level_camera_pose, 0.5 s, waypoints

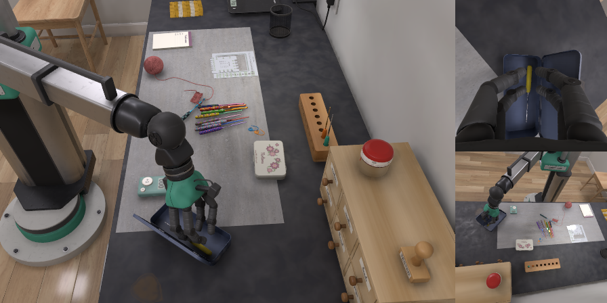R -80 739 446, 20 91 -35, -52 -20 -83, 14, tips 18 -15 147, 18 15 147, -18 16 147, -18 -17 147. Camera 801, -2 73 68, 100 3 0
R480685361520591465448480417014t500500500i500500500m500500500r500500500

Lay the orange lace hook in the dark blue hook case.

R480665361520591465448480417013
